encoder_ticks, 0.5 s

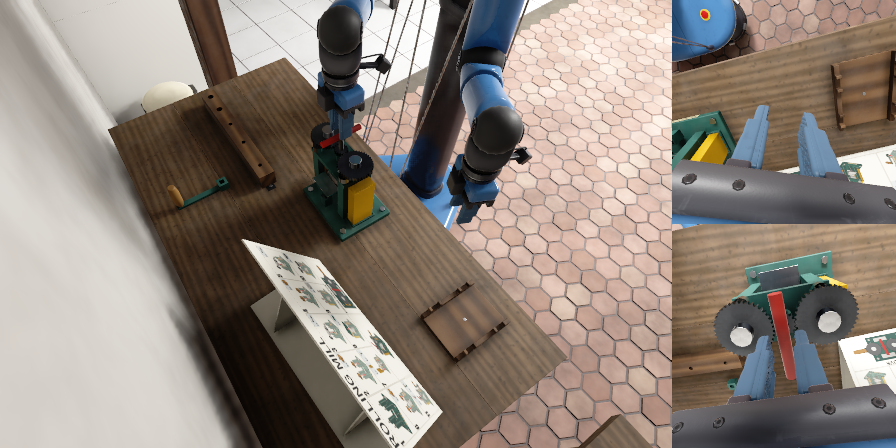R joints -48 35 76 0 -111 49, 445 194 256, 0 0 -100, 1 100 0, 24. L joints 45 3 112 0 -114 -70, 334 470 191, 0 0 -100, 42 91 0, 33. Torso joints 833. Base. Camera 796 718 880, -28 -45 -85, -83 55 -1
1498,2447,2909,2050,786,2602,24,2561,2079,3319,2050,748,1250,33,833,0,0,2048

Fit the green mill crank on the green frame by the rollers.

1576,2270,3212,2071,746,2829,48,2562,2080,3317,2050,748,1250,32,833,0,0,2048
